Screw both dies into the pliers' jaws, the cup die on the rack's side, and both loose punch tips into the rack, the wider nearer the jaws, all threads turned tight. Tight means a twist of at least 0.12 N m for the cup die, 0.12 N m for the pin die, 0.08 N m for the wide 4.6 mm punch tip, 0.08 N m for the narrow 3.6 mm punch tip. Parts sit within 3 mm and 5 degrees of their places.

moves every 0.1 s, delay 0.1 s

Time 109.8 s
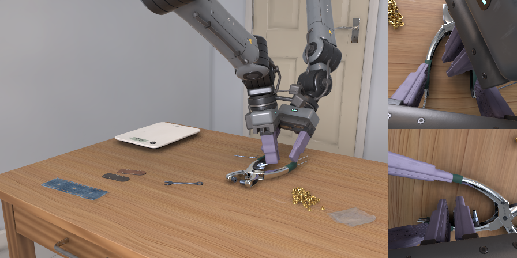C515 R549586486521597492467499406013e492485429 L552584490451573453431500572072e589470566

R494497499491500485500
R494498499491500485500
R495499498491499486500
R497499499495499491500
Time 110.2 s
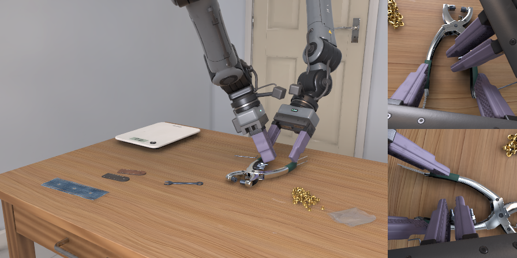C515 R547585486542588479467493406013e501482429 L552584490451573453431500572072e589470566

hold
hold
R498501501500500500487
hold
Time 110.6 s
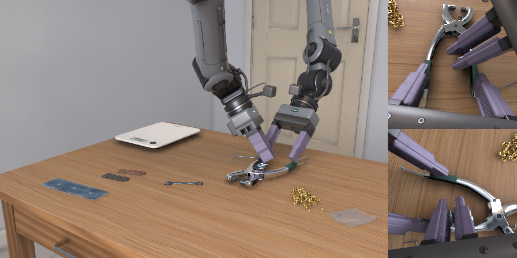C515 R547585485549583475467492406013e506482432 L552584490451573453431500572072e589470566

hold
hold
hold
hold
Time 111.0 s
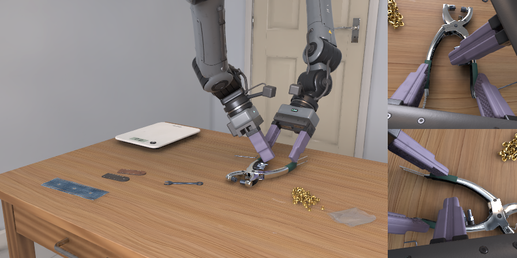C515 R546585485549583475467492406000e506482432 L552584490451573453431500572072e589470566

R498501500499500501500
R497504499494500502500
R497507499491500503500
R499506504496500502500
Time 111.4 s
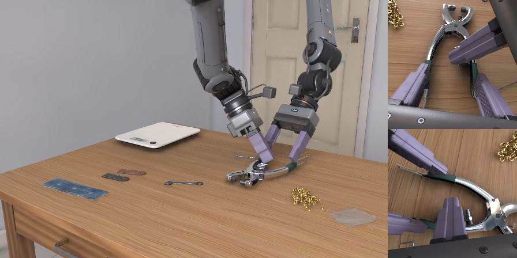C515 R546586485548583470467485407000e505482433 L552584490451573453431500572072e589470566

R500505507502500500500
R500505509506500498500
R500505509507500498500
R500501507505499499500e496501497
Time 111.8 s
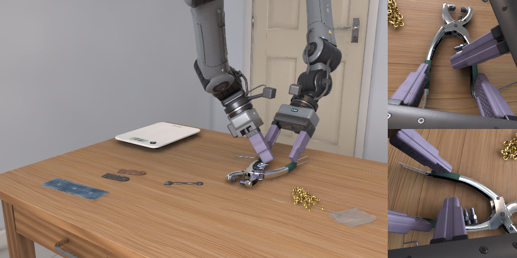C515 R547586487548583472466488407000e505483436 L552584490451573453431500572072e589470566

R500498504502499500500
R498497496495500502500
R497497491491500503500
R495502493493500502500
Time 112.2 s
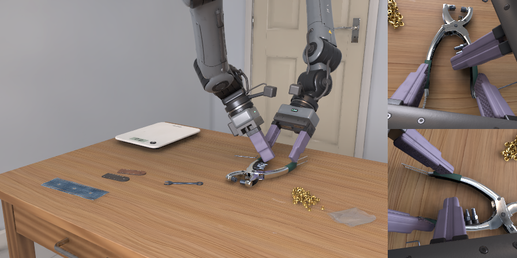C515 R547585487548583470467485407000e505483435 L552584490451573453431500572072e589470566

R496507495498500501500
R498506502503500500500
R499505506505500499500
R500505509506500498500
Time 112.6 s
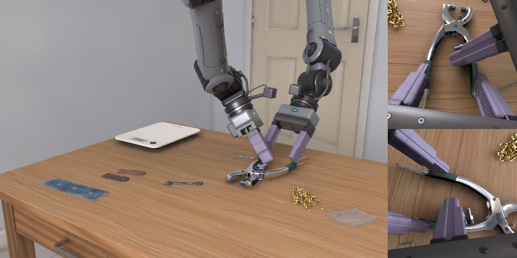C515 R546586486547583469467483407000e505483436 L552584490451573453431500572072e589470566

R500505510507500498500
R500501508
R500498504
R498497497496499502500
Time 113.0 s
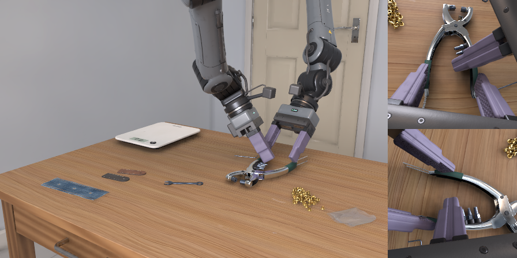C515 R547586488549583474467490406000e505483436 L552584490451573453431500572072e589470566

R496497491491500503500
R496502493493500502500
R496507496498500501500
R498506501502500500500
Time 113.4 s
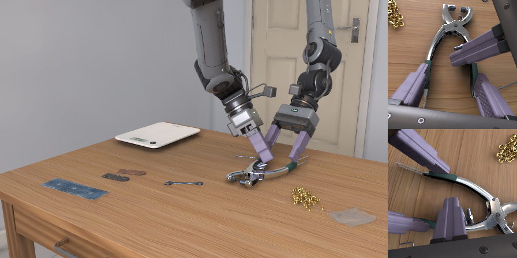C515 R546586485547582467467481407000e505483437 L552584490451573453431500572072e589470566

R499505506505500499500
R500505509507500498500
R500505510507499498500
R498505508505499499500
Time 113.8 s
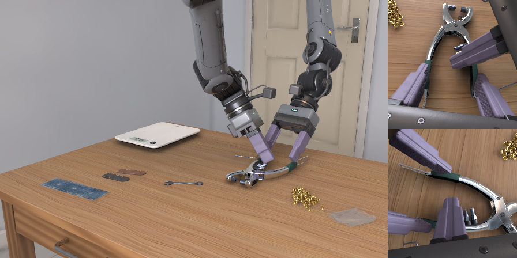C515 R547586487549583472466488407000e505483436 L552584490451573453431500572072e589470566

hold
hold
R497504502
hold
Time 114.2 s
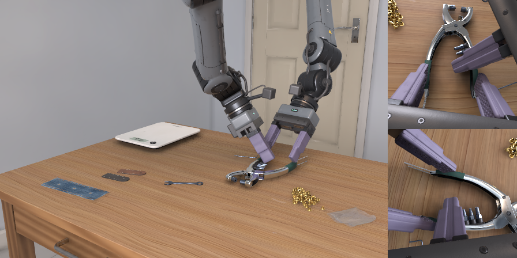C515 R547586488550583474467491406000e505483436 L552584490451573453431500572072e589470566

R497503501
R497500501
R497497501500500501500
R497496496495500502500
R497497491491500503500
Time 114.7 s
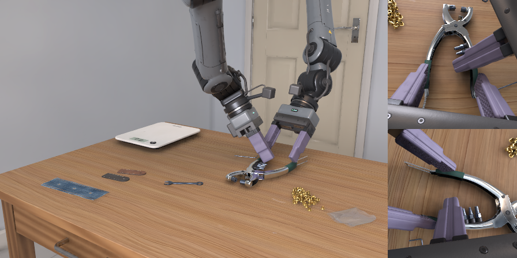C515 R547586488549583474467490406000e505483435 L552584490451573453431500572072e589470566

R496503493493500503500
R496507496
R497506502502500499500
R499505506505500498500
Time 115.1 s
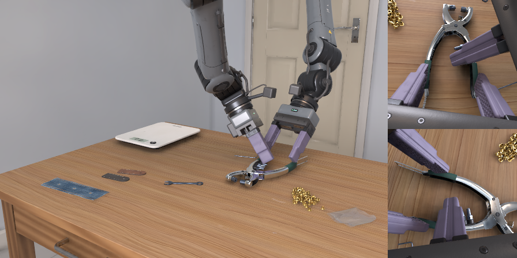C515 R546586485546582467467481407000e505483437 L552584490451573453431500572072e589470566

R499505509507500499500
R500505510507499499500
R500501508505499499500
R499498504502499500500
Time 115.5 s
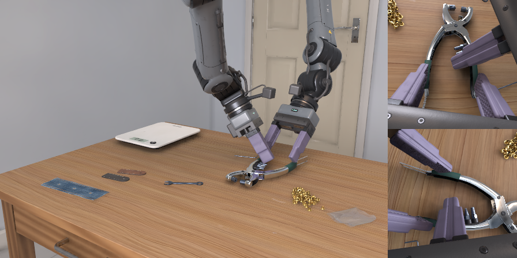C515 R547586487549583472466489406000e505483436 L552584490451573453431500572072e589470566

R497497497496500502500
R496497491491500503500
R496502494493500502500
R497507496498500501500
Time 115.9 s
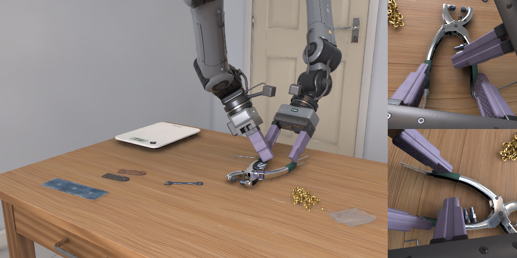C515 R546585486547582469467483407000e505483436 L552584490451573453431500572072e589470566

R498506502503500500500
R499505506505500499500
R500505509507500498500
R500505510507500498500
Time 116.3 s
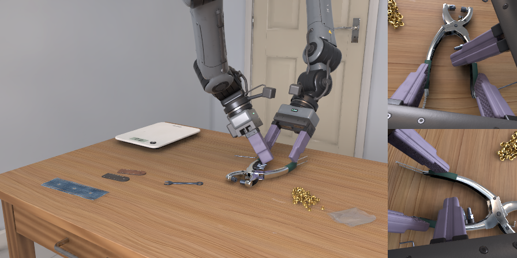C515 R546586486547582469467484407000e505483436 L552584490451573453431500572072e589470566

R499501508
R499498505
R497497497496500502500
R496498490491500503500
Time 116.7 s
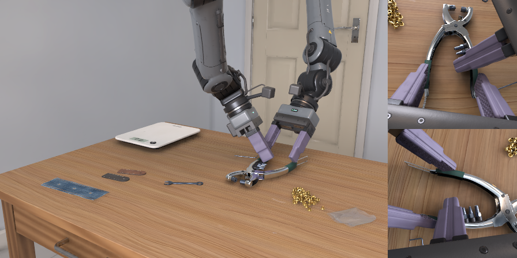C515 R547586489549583474467490406000e505483436 L552584490451573453431500572072e589470566

R496502493493499503500
R497506496498500501500
R498506502503500499500
R499505507505500499500
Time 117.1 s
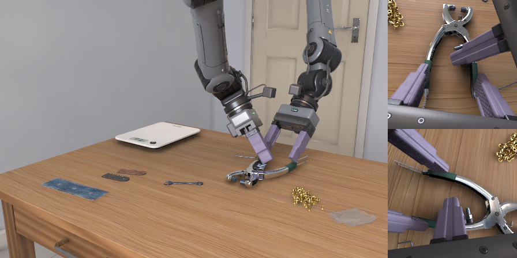C515 R546586485546582467467481407000e505483437 L552584490451573453431500572072e589470566

R500505509507500499500
R500505510507500498500
R499501507505499499500
R499498505502499500500
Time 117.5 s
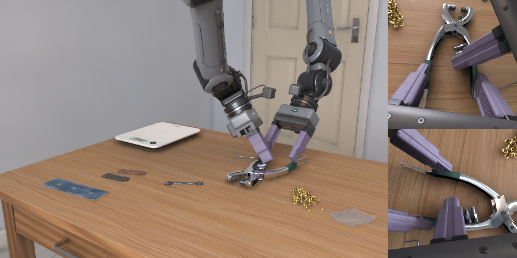C515 R546586487549583473466489407000e505483436 L552584490451573453431500572072e589470566

R498497496495500502500
R496497492491500503500
R495502493493500502500
R496507496498500501500
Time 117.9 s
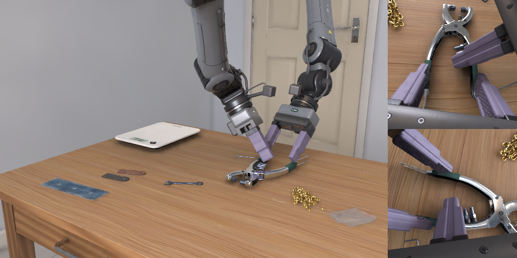C515 R546585486547582469467483407000e506483436 L552584490451573453431500572072e589470566

R498506502503500500500
R499505506505500499500
R500505509506500498500
R500505510507499498500
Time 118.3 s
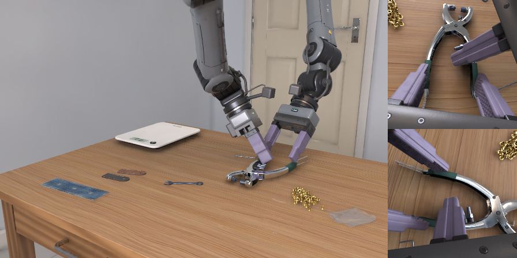C515 R546586486547583469467484407000e505483436 L552584490451573453431500572072e589470566

R500505508505499499500
hold
hold
hold
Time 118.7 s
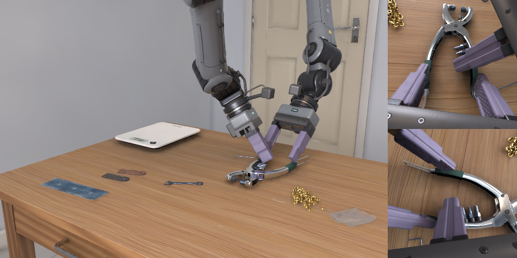C515 R546586489549583474467490406000e505483436 L552584490451573453431500572072e589470566

R498500501
R499497500500500501500
R498496496495500502500
R496497491491500503500
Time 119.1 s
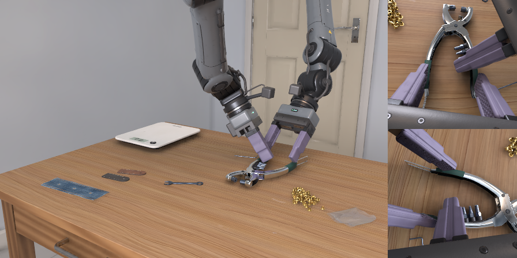C515 R546586489549583474467490406000e505483435 L552584490451573453431500572072e589470566

R496503492494500502500
R496507495
R498506502502500499500
R499505507505500499500
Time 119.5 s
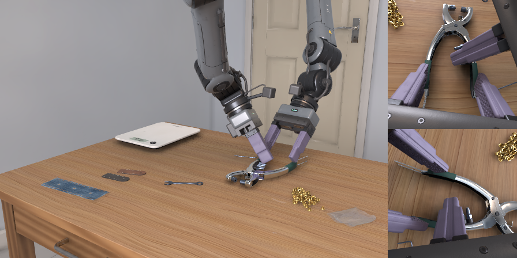C515 R546586485547582467467481407000e505483437 L552584490451573453431500572072e589470566

R500505509507500499500e494503499
R500505510507499499500
R499501508505499499500
R498498505502500500500
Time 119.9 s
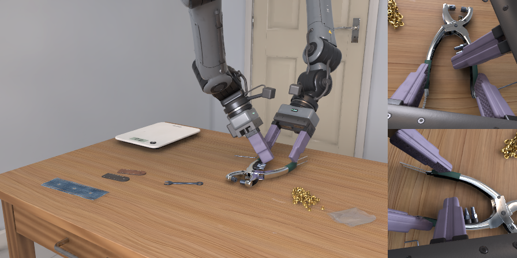C515 R546586487549583473467489406000e504483436 L552584490451573453431500572072e589470566

R497496498495500502500
R497497492491500503500
R496503493493500502500
R496507495498500501500
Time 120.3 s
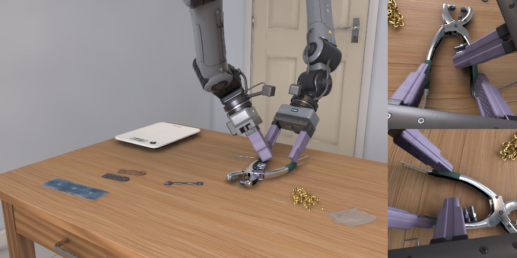C515 R546585487547582469467483407000e505483436 L552584490451573453431500572072e589470566

R498506501503500500500
R499505506505500499500
R500505509506500498500
R501504512507499498500
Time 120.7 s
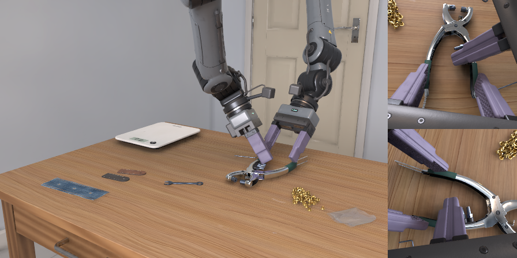C515 R545586486547583469467484407000e504483436 L552584490451573453431500572072e589470566

R501501512506499499500
R501498511
R499497499496500502500
R497498490491500503500
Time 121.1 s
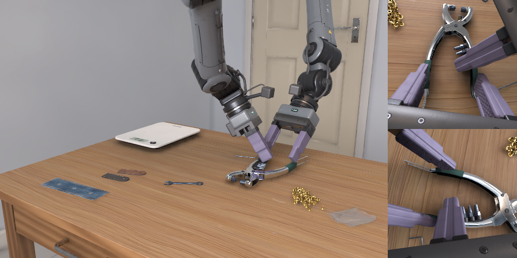C515 R546586489549583474467491406000e505483435 L552584490451573453431500572072e589470566

R496503493493500502500
R496507495498500501500
R498506502503500499500
R499505506505500499500
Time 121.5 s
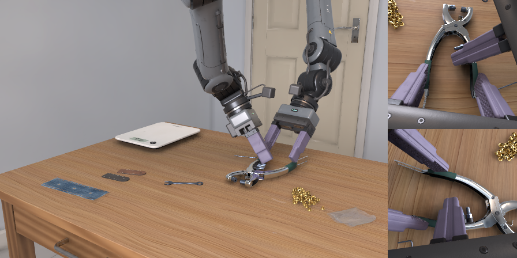C515 R545586486546582467467481407000e505483437 L552584490451573453431500572072e589470566

R500505510506500499500
R501505512507500498500
R501501512506499499500
R501498512
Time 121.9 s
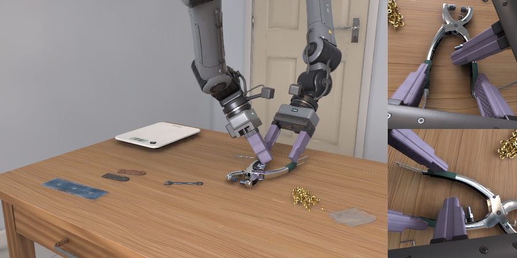C515 R545586486548583471466487407000e505483435 L552584490451573453431500572072e589470567

R499498502499500501500
R498499494496500501500
R496505495497500501500
R496510496
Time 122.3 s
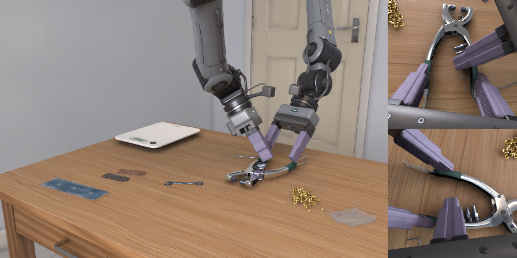C515 R546585487548583472467487406000e505483435 L552584490451573453431500572072e589470566

R496509499502500500500
R497509502504500499500
R498509504
R498509506503499500500
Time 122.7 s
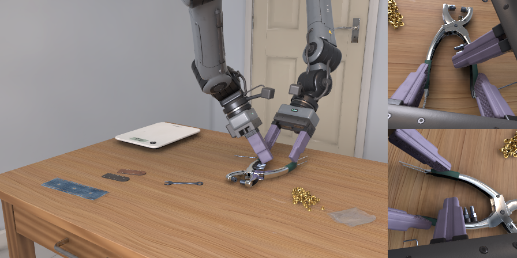C515 R546586487549583472466489407000e505483436 L552584490451573453431500572072e589470566

hold
hold
R498506504
R498502502
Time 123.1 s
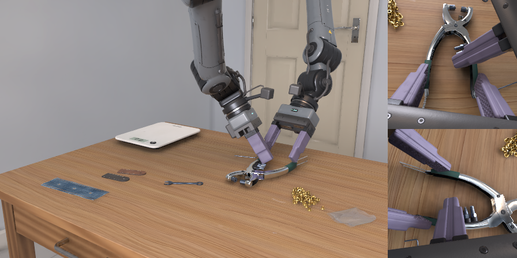C515 R546586487549583473466490406000e505483435 L552584490451573453431500572072e589470566

R498499502
R498497501502500501500
R498497500508500500500
R498498500514499500500
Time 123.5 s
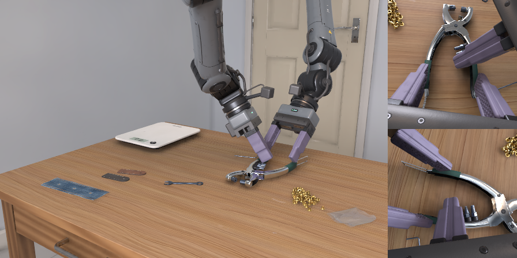C515 R546586487549584475467491406000e505483433 L552584490451573453431500572072e589470566

R497499500517499500500
R497500502518499500500
R497501502518499500500
R497501501518498500500
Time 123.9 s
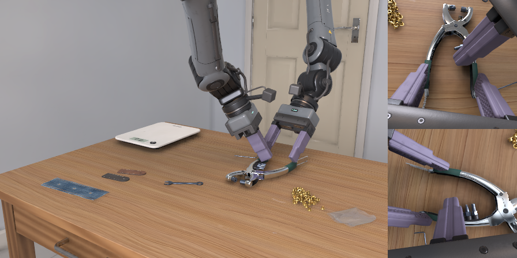C515 R545585487550587496468514406000e501480423 L552584490451573453431500572072e589470566

R497501501517498501500
R497502501516499501500
R498503502510500500500
R498503502504500500500
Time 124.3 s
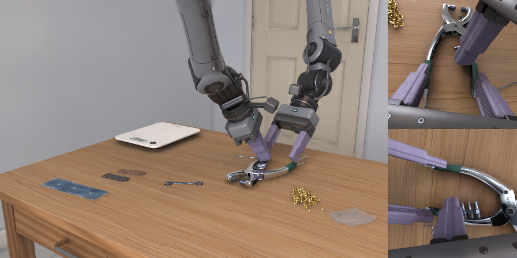C515 R545585488549585519470538413000e496477415 L552584490451573453431500572072e589470566

R499504505
R498505506
R498506508
R497508511
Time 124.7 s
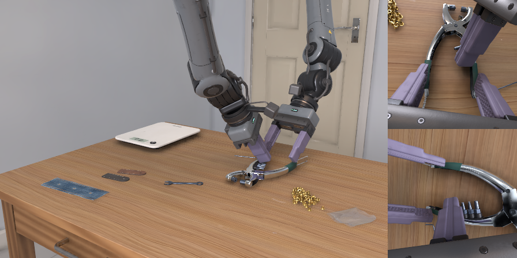C515 R545586488550584522469541414000e496478415 L552584490451573453431500572072e589470566

R497509513
R497510514500499501500
R497510515499499502500
R497510515497499502500
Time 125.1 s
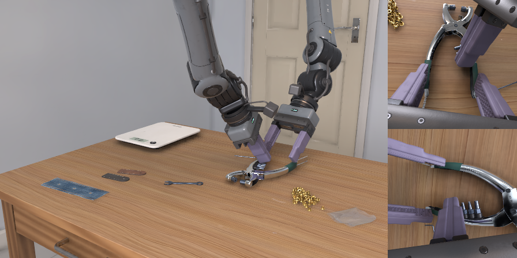C515 R545586488550584520469539413000e496478416 L552584490451573453431500572072e589470567

R497510516493499504500
R498511517489499505500
R498511518487499505500
R498511518488499505500
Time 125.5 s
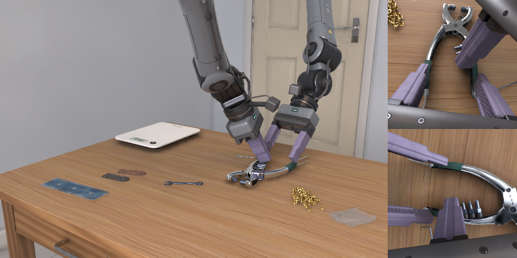C515 R545586489546589508467525409000e499479420 L552584490451573453431500572072e589470567

R498511517494499504500
hold
hold
R498508513
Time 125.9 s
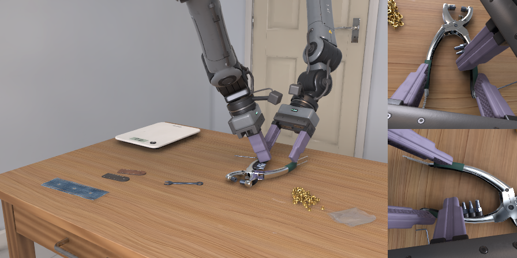C515 R545587489540591494466508406000e501481425 L552584490451573453431500572072e589470567

R498506510
R499504507
R499502504
R499499503
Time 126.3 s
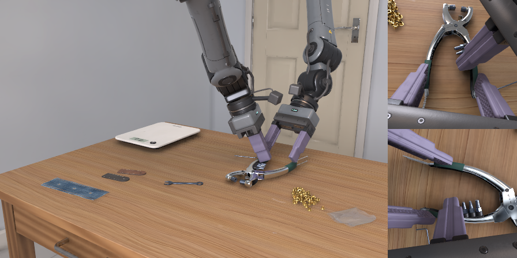C515 R545586489540591495467510406000e500481424 L552584490451573453431500572072e589470566

R499497501
R501496493498500501500
R504497484494500503500
R505500482493500504500
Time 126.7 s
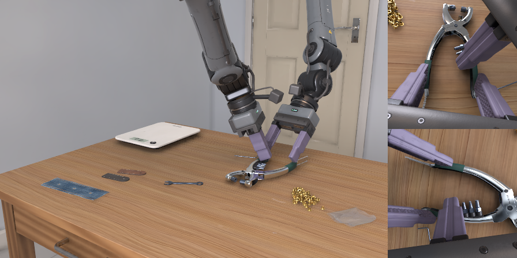C515 R545585488540592496467510406000e500480422 L552584490450573453431500572072e589470566

R504503483494500503500
R501507490496500502500
R499509497498501501500
R494506501500506500500
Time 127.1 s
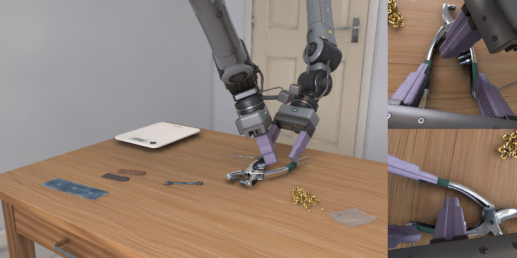C515 R547586481536593488467500406000e500480422 L552584490451573453431500572072e589470566

R491503499500511500500
R489501499500513500500
R491501500500513500500
R493501501500508500500
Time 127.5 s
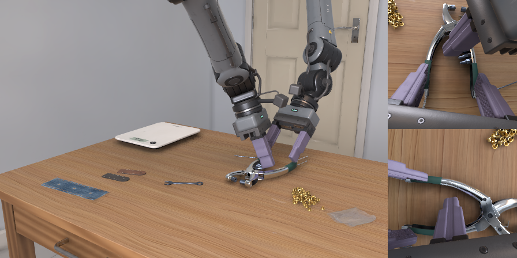C515 R545587481534593482454500411000e497482424 L552584490450573453431500572072e589470566

hold
hold
R499500501
R500497500
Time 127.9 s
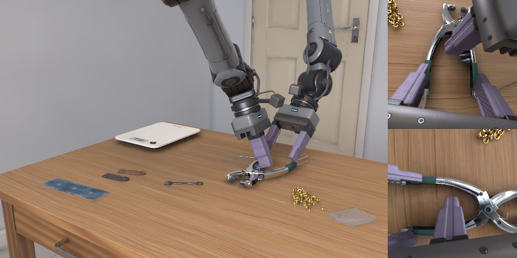C515 R544587480533592480448500415000e496483425 L552584490450573453431500572072e589470566

R500492499 L498512505
R498487499500500501540 L499508504
R491477500500500501540 L500505502
R484466500500500500540 L500500501
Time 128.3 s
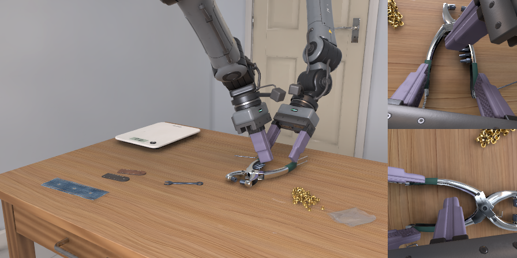C515 R543582480532593480448500415000e496482423 L552584490451574453431500572072e589470566

R475460498500500500540 L501494501
R469459498500500500540 L502485502
R468463498500500500540 L506472508
R472471498500500500534 L508462516
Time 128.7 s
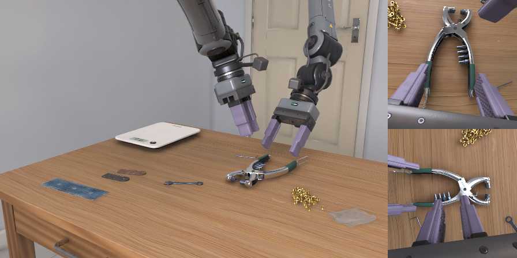C515 R532565480532593481448500415033e494477412 L552579491452575454431500572072e591468568

R480481499 L512459521
R487489500 L511462522
R494495500 L508473517
L505484511
